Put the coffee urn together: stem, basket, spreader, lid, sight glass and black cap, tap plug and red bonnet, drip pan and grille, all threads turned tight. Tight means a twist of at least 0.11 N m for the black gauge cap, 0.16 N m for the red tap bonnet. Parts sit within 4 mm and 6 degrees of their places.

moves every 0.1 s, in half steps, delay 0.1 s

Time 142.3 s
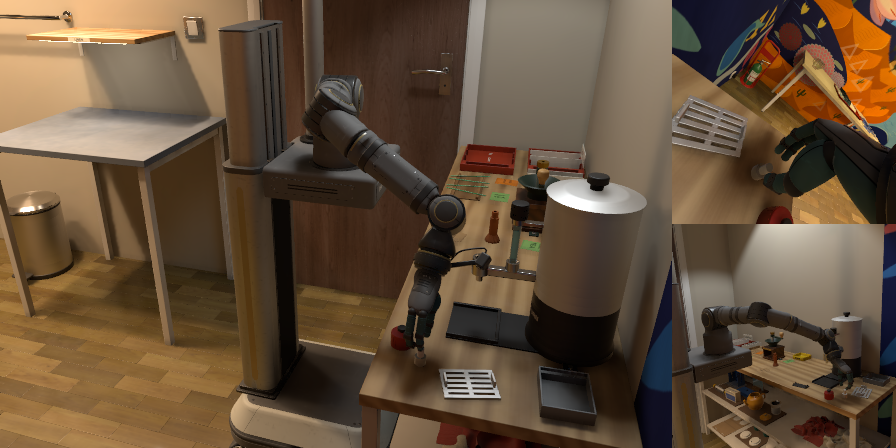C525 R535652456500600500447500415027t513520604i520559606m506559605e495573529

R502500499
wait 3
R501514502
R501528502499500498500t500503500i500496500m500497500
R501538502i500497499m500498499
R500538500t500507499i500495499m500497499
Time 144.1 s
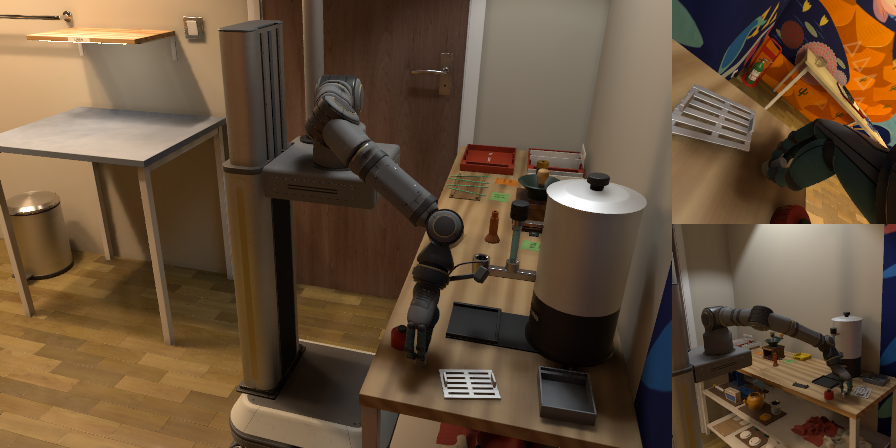C525 R535659456501600500447500415010t513528605i520549606m505552605e496577529

Rt500501500i500494500m500497500
Rt499500500m500500499
Rt500505498i499498498m500498498
Rt501511497i499498498m500496498
Rt502510497
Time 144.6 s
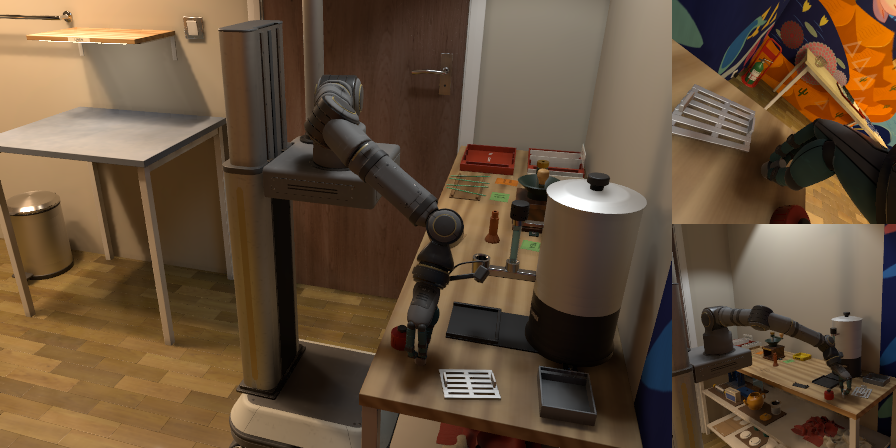C525 R535659456501600500447500415006t512529604i520546605m505549604e496577529

Rt502507498m500498500
R500498500i499496498m500497499
R500494500500498500500i499495498
R502480501
R504458507500494500500t501507498
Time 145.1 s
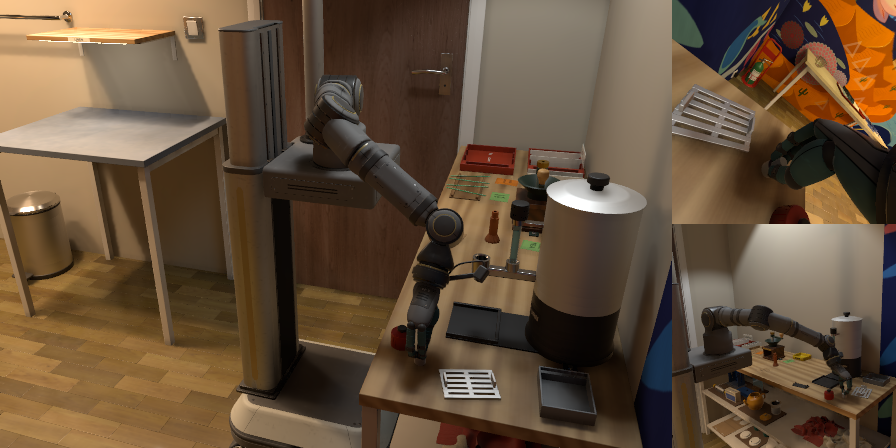C525 R535658456501600500447500415005t513530604i520547605m506549605e496576529

R513428519500484500500
R523402533500470500500t501506498e456428514
R537386552500460500500e452414521
R546380564501456502500e453414527
R557382574501454502500t501508498e463416531
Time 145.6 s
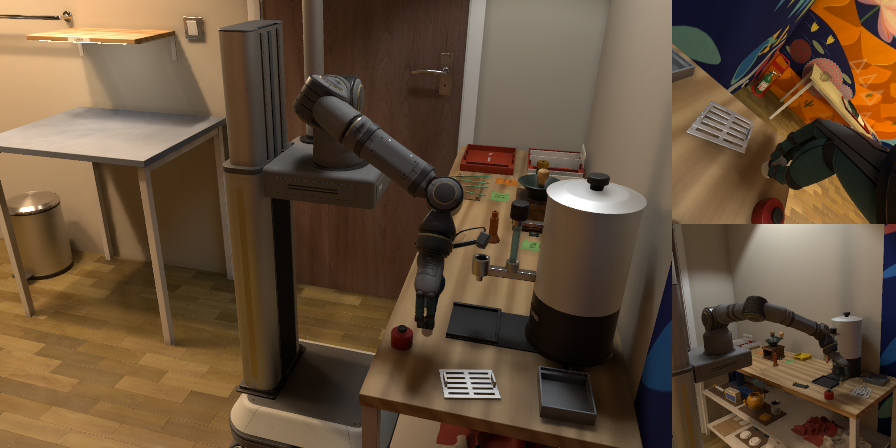C525 R539641462501600500463500407005t513530604i520546605m506549605e489563531

R567386579501456502500t501509497i499495498m499496498e473422532
R578392581500456500500t501510497e485432529
R585400583500456500500t501509497e495440526
R592416579500454500500e503454520
R593434574501454502500e510468514
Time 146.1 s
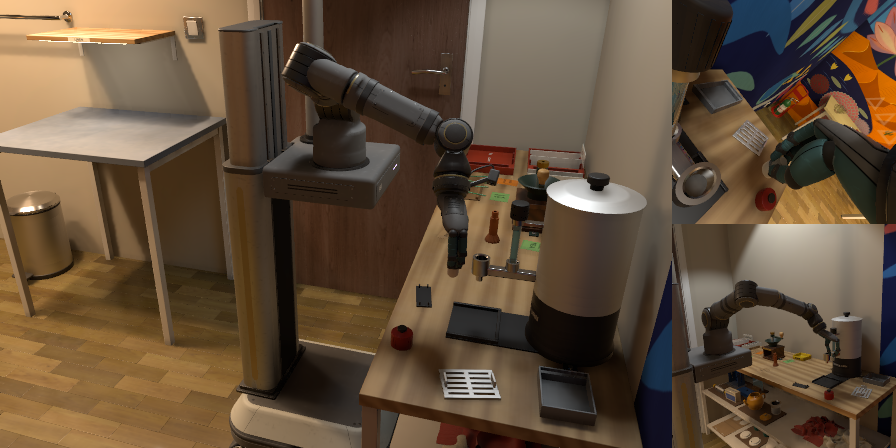C525 R553621477500600499491499400004t513531604i521546605m505548604e485550537

R581460561502458499500
R562480547500464500500
R539500529
R521510515
R508514506
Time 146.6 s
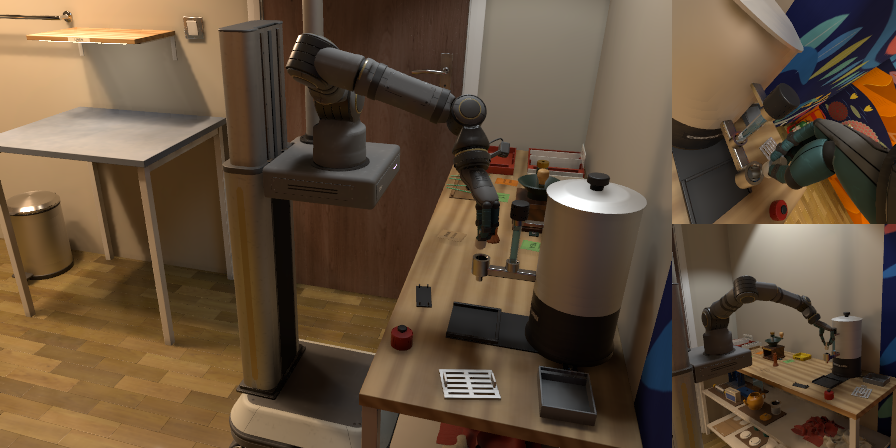C525 R564616486500600499512499401004t513531604i521546605m505548604e487548537

R502514501502498499500
hold
hold
hold
hold
hold
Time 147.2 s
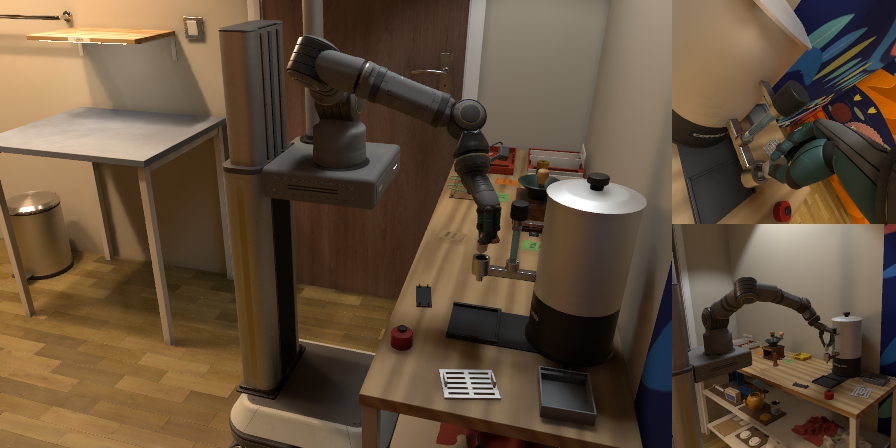C525 R565618486500600500514500401004t513531604i521546605m505548604e487549537

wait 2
R502506501496500499500
R503512503493500498500
R503520503
R502524501495500497500
R502526499
R502524499
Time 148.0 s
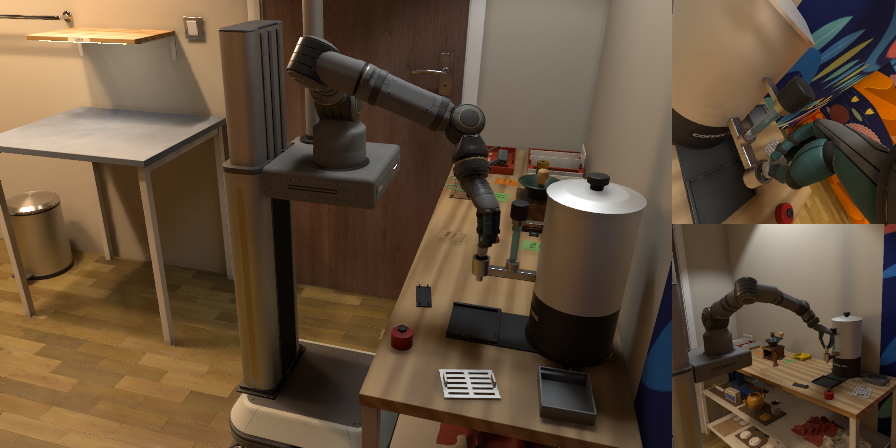C525 R565621486502600497514497401004t513531604i521546605m505548604e488549537

R501524502
R501524502
R501526502
R500526500
R500524500
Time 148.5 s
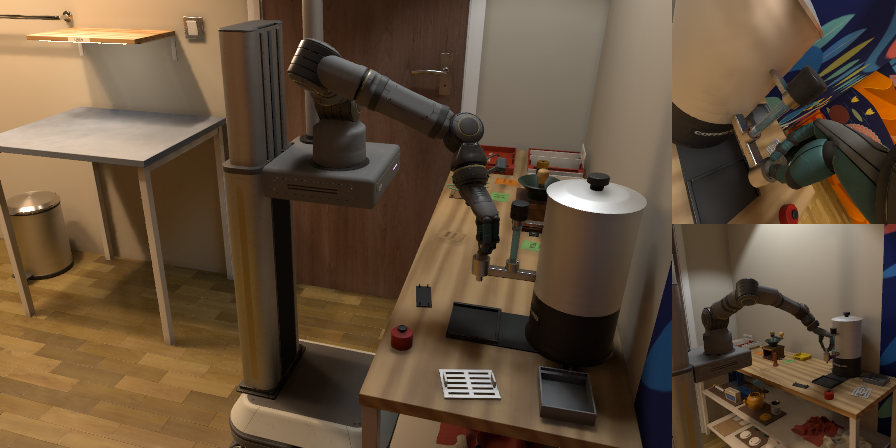C525 R565624486502600496514496401003t513531604i521546605m505548604e488551536

hold
hold
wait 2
R500506500t500512496i498493498m500493497
R500502500t501514495
Rt500505499i499498499m500497499
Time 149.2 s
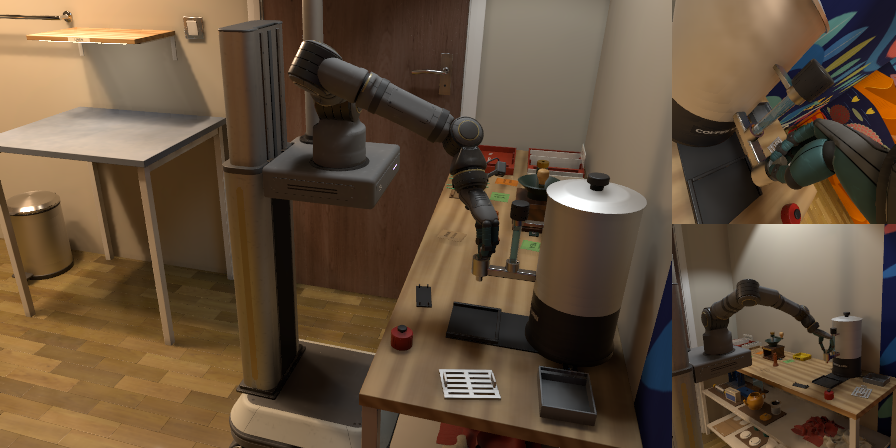C525 R565626486502600496514496401003t513531604i520545605m505548604e488551536

Rt500499500i500501500m500501500
Rt500498500i500502500m500502500
Rt500498500i500502500m500502500
Rt500497500i500503500m500503500
Rt500495500i500504499m500505500
Rt500494500i500504499m500505500
Ri500502500m500502500
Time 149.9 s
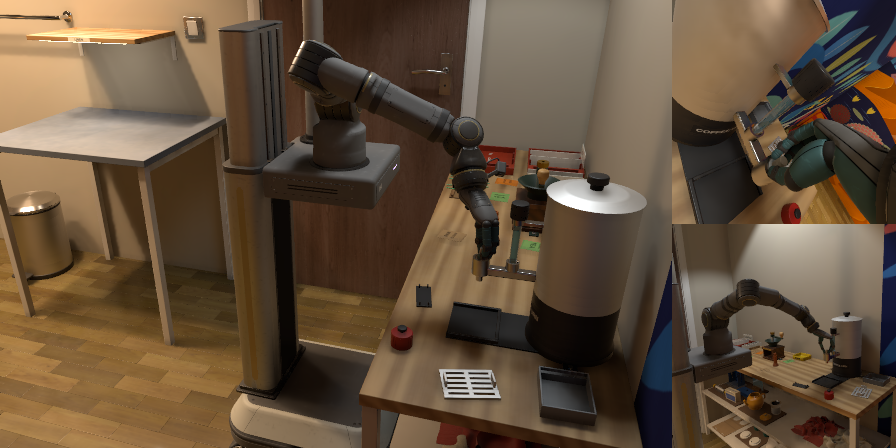C525 R565626486502600497514496401009t513529604i521549605m505552604e488551536

Rt500496500m500499500
R502498499i500502501m500499501
R502486499t500500501i500503501
R502474499i500503500e495494503
R502464499m500501500e493490506
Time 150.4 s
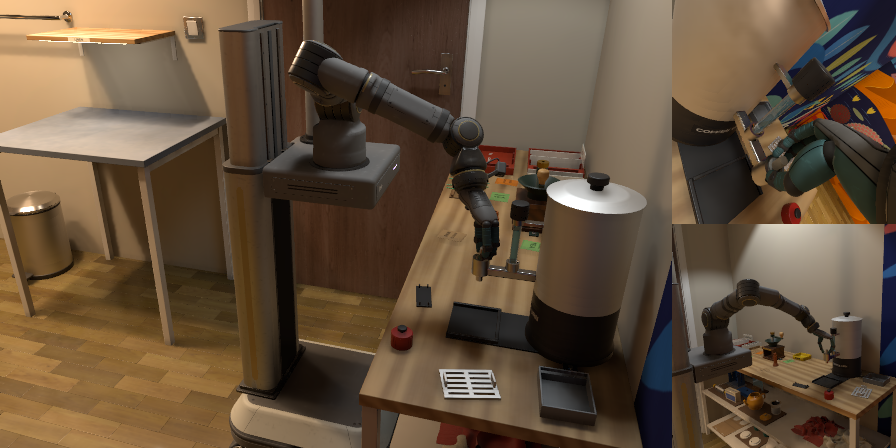C525 R565625486502600497514496401018t513523604i521554605m505554605e488551536

R500464500
R502472499
hold
hold
Rt500503500i499499501m500498501
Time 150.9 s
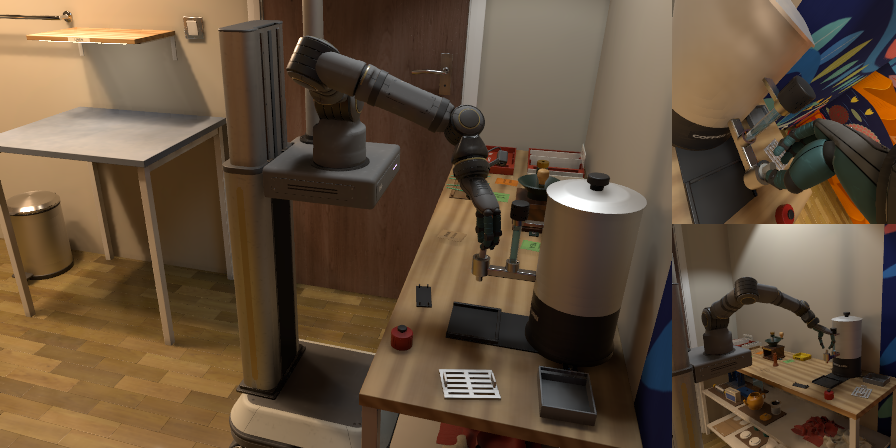C525 R565620486502600497514496401018t513524605i521555605m505555605e487549537

Rt500506500i499496501m500496501
Ri500495500m500496500
Rt499505500i500493500m500494500
Rt499505500i500494500m500494500
Rt500505500i500494500m500495500
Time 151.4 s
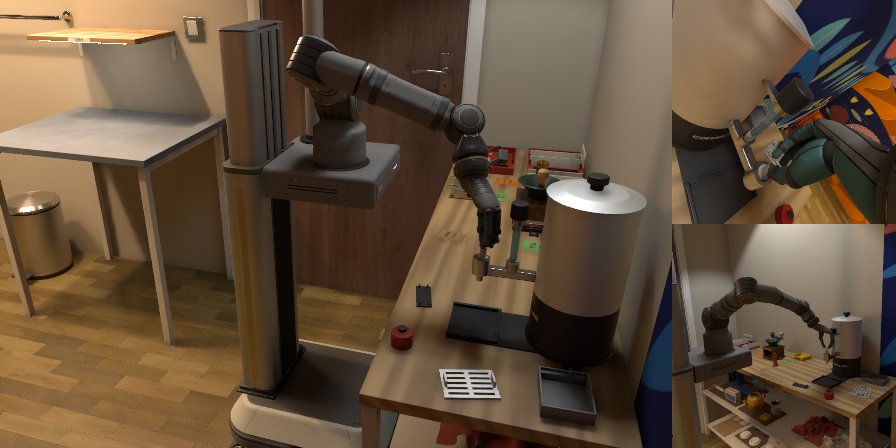C525 R565620486502600497514496401006t513530605i520549606m505549606e487549537

Rt500505500i500494500m500494500
Rt501505498i499496498m500497498
Rt502519492i497489496m500491495
R500508500t504532481i495483492m499484490
R500518500t503526487i496486494m499488494
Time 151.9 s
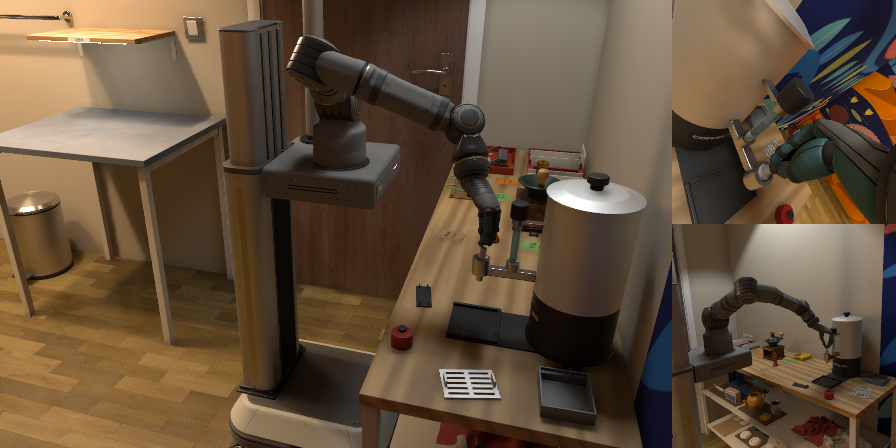C525 R565620486502600497514496401000t513538603i520542605m506542604e487549537

R500524500t502516493i497490496m499493497
R502526499t501506497i499497499m500497499
R502526499t499497500i500501500m500502501
R502532499t501512493i498492496m500495497
R502528499t504527483i494484492m499488493
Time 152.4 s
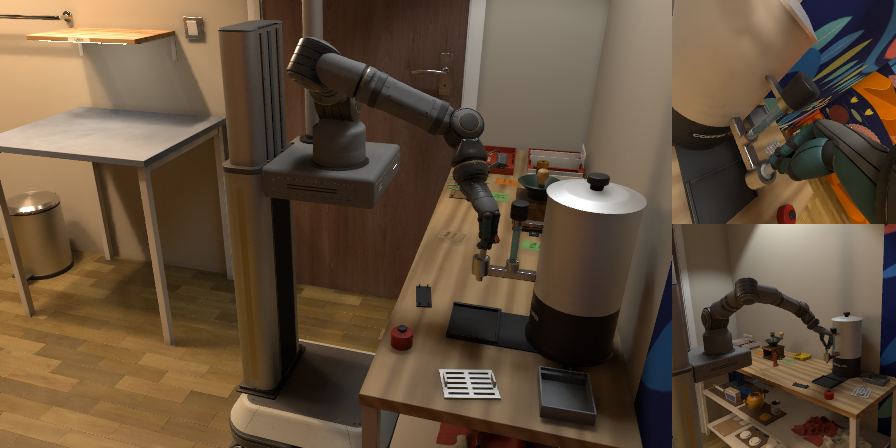C525 R565622486502600496514496401000t513541602i521542605m504540603e488550536

Rt506534475i492481489m499483489
hold
Rt506525480m499491494
Rt505519484m499496497
Rt505518485
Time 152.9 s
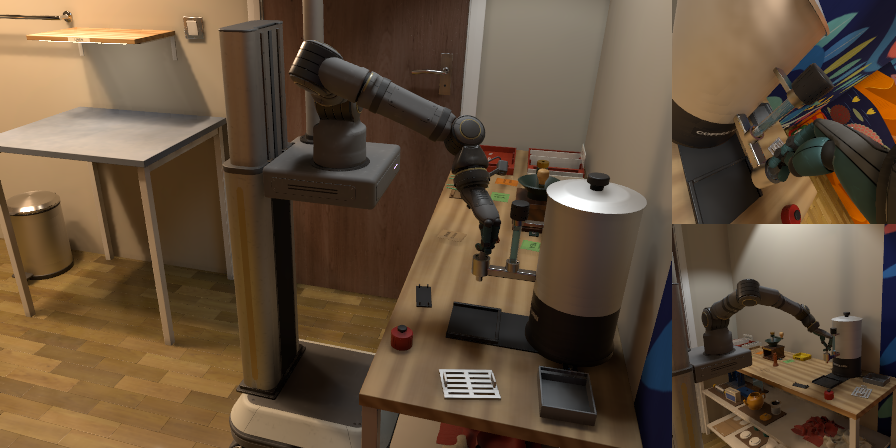C525 R566625486502600497514496401000t513554596i519537603m504529596e489551536

R498500499
R498484499
R491468496500498500500i495486491m500497498
R463470485502490501500t503505496i498496497m501507503e459488515
R429486474502480501500t500475509i502516503m501528509e429496521
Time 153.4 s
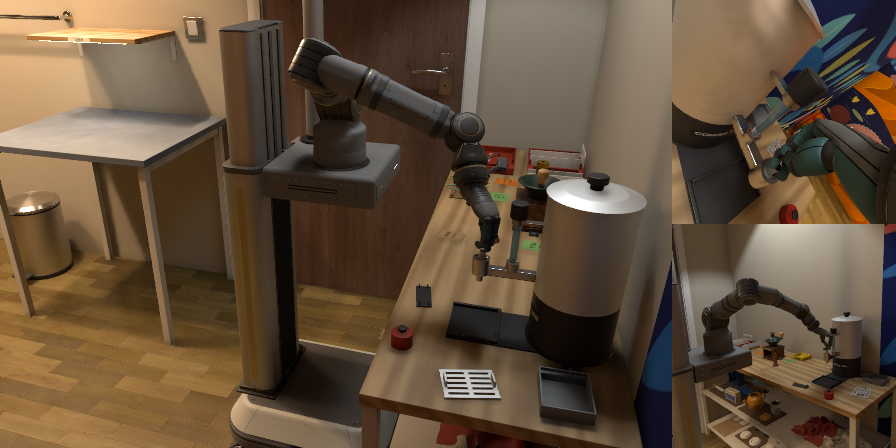C525 R564622486502600497515497401000t513554596i519537603m504531597e487549537

R403520462502472501500t499458510i504533502m501537508e413512522
R387550456502470501500t498452510i502533501m501540507e411524522
R384574455502472501500t497456508m500532505e420538518
R386588452502474501500t499478500i499512499e429544515
R390596455501474502500i499504500e441552510
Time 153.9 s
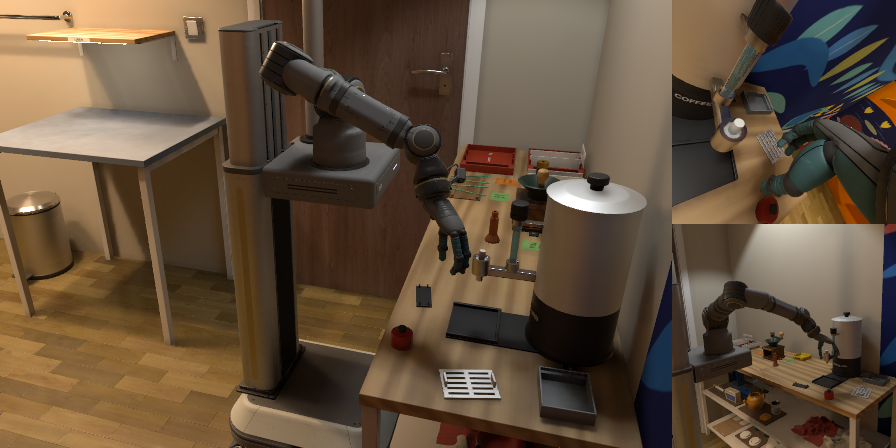C525 R547629479501600499531499405049t512510606i522571605m505571605e474552540

R399602457501476502500e450556507
R416596467501478502500e465556501
R437584474501480502500
R463564485t501500499i499500500m501500500
R481546493
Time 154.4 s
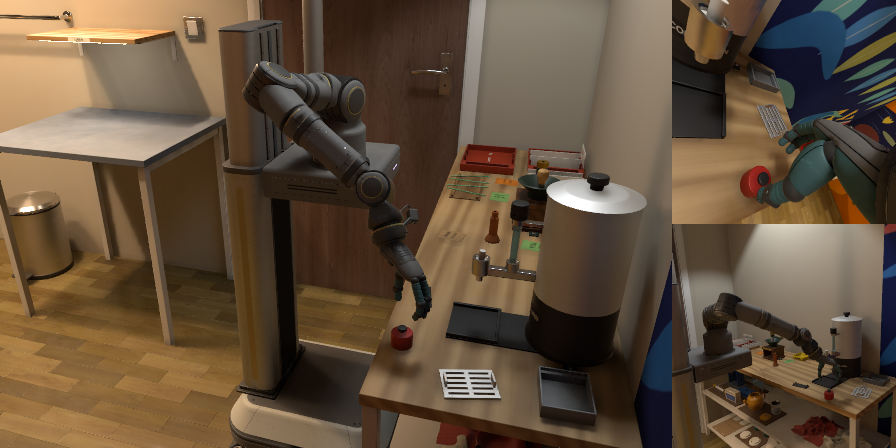C525 R530647472500600500545500411056t512505605i521574605m505574605e465562541

R495528497t501500500
R499518498
hold
hold
R502502499
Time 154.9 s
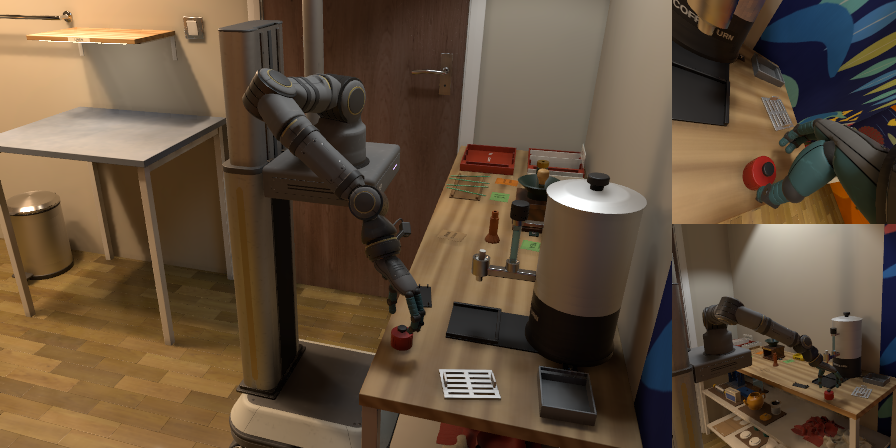C525 R528652471500600500547500412056t513505605i520574605m505574605e465565540

hold
hold
hold
R501500502
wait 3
R509482504498502499500t500502500i500496501m500497501
R521464509495504495500t500507500i500490501m500492501e492488508
R540434518490506492500t500511500i500487500m500488500e487480514
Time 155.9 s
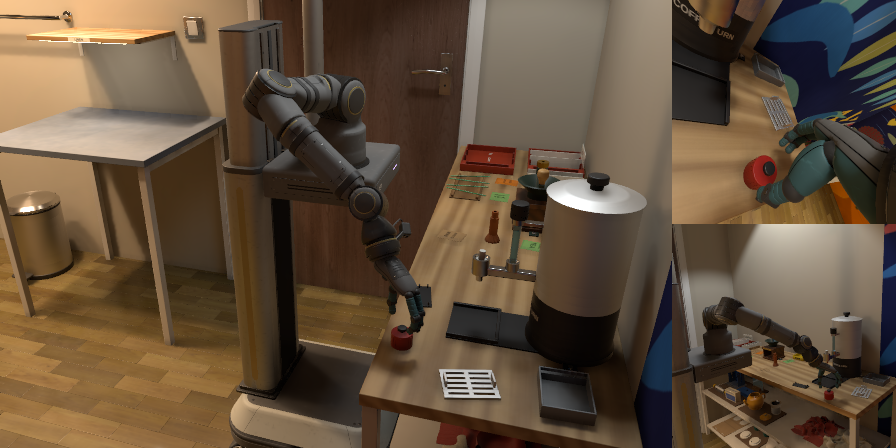C525 R528651471501600499546499411054t513506605i520572605m505572605e464565540

R559414526487508489500t500511500i500494500m500495500e488476516
R575398534482510486500t500503500i500496500m500494500e495476512
R592394541482512486500t500503500i500498500m500497500e502478506
R599394546481512484500t500504499i500497499m500497499
R606398548481512484500t501516496i499491498m500493497
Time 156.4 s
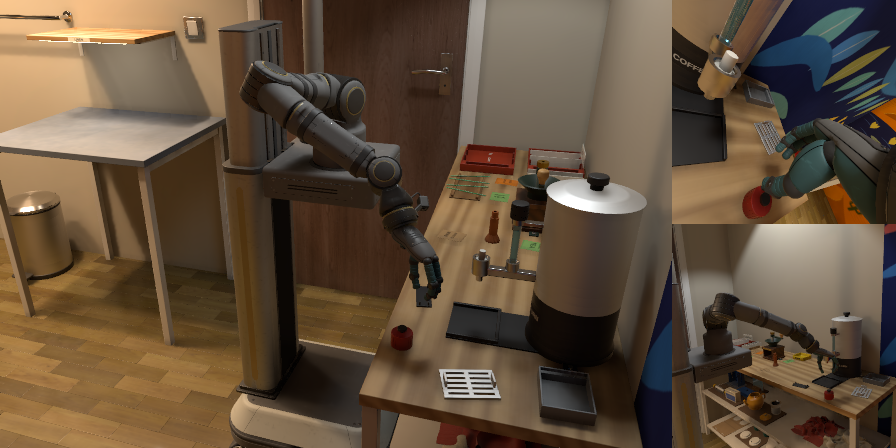C525 R539637475507599491541489410034t513515605i520562606m505562606e463561542

R608406547479512483500t500503500i500498500m500498500e531490483
R606416548479512483500t500497501i500502501m500501501e540492479
R592436541479512485500e539500477
R571456535482510486500e534508479
R545478521487508491500m500501500e524510483
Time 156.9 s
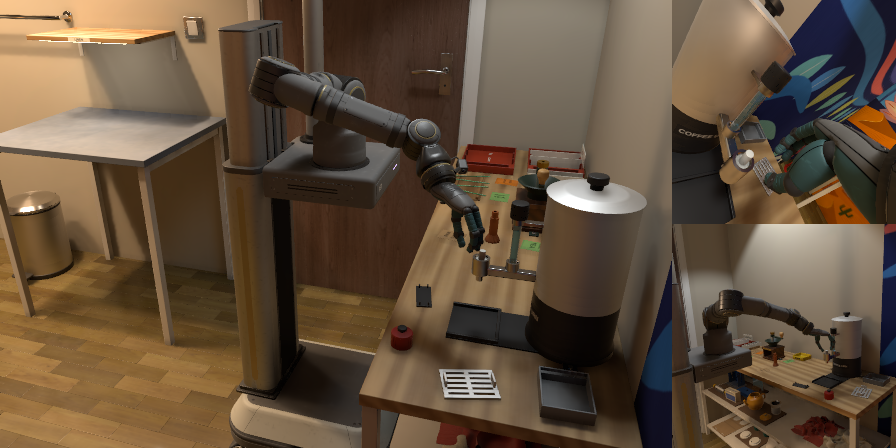C525 R559619484516596477532473409027t513519605i520560605m505560605e469559540

R524496512
hold
R504506501
hold
hold
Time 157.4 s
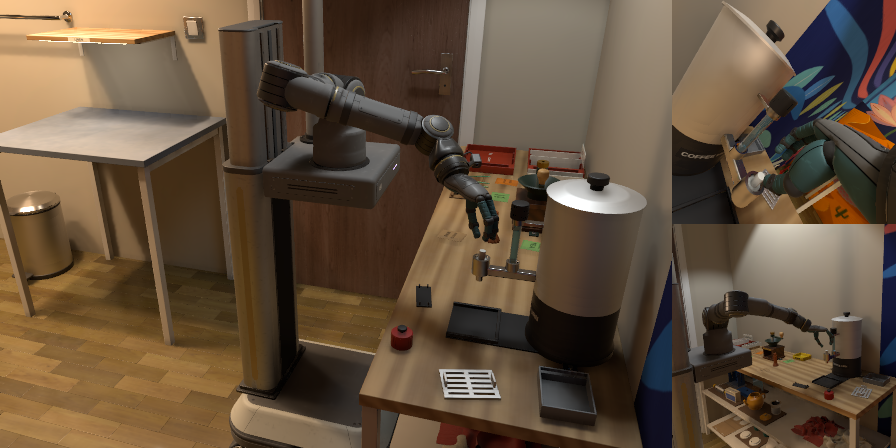C525 R564617486519594471528467410030t513518605i520560606m505561605e472560537

hold
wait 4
Rt504501500i500504500m500501500
Rt524513498i501515500m500511503
Rt540530488i502539492m500534501
Rt539546473i502547483m499549493
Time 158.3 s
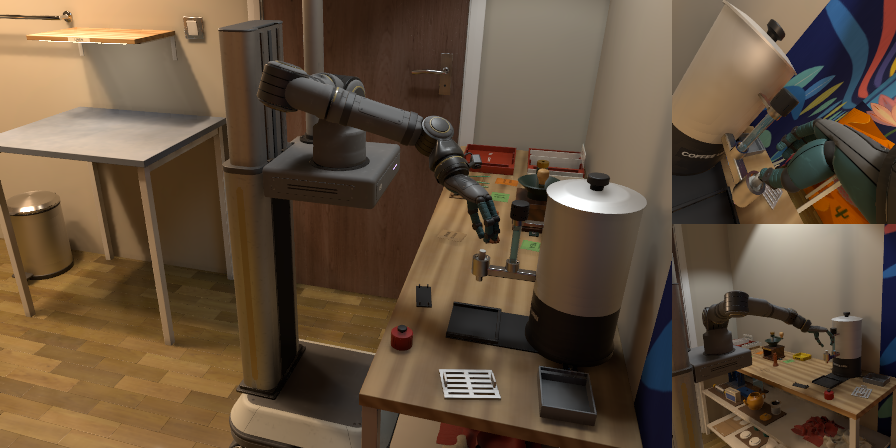C525 R564617486519594471528467410034t536529603i521578605m506574608e472560537

Rt517552463i501539480m498550482
Rt495543468i501523483m498531484
Rt488526480i500510491m499514490
Rt491514488i499501500m500503497
Rt489505498i494481515m499482510
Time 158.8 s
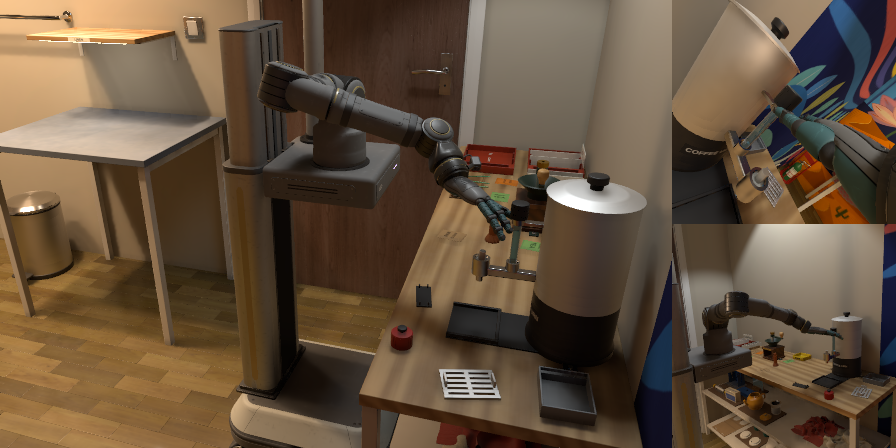C525 R564619487517594472529468410033t559575570i522618584m504623591e472561537

Rt485492504i491454524m499443512
Rt476480504i494434518m501420484
Rt468469497i498442506m502437462
Rt475472493m502471462
Rt485481494
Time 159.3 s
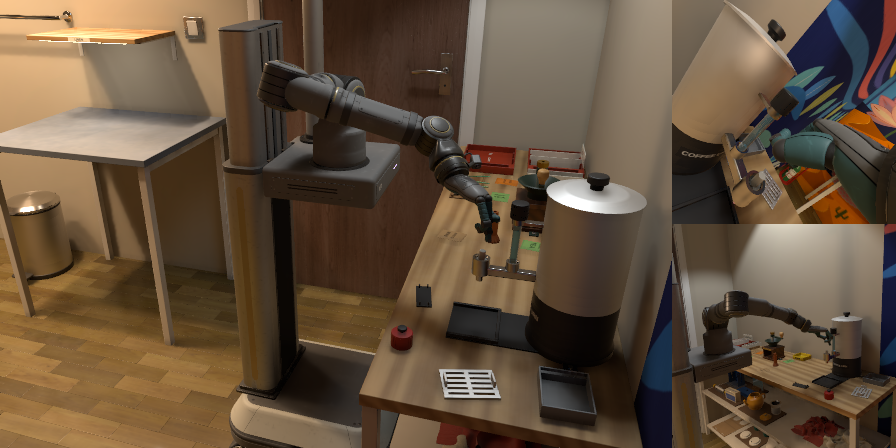C525 R564617486518594471528467410000t527548572i514545606m505538570e472560537

Rt491489498m500499493
Rt496497497i500497499
R501506502t498498498
R501514504t499499498
R502522506
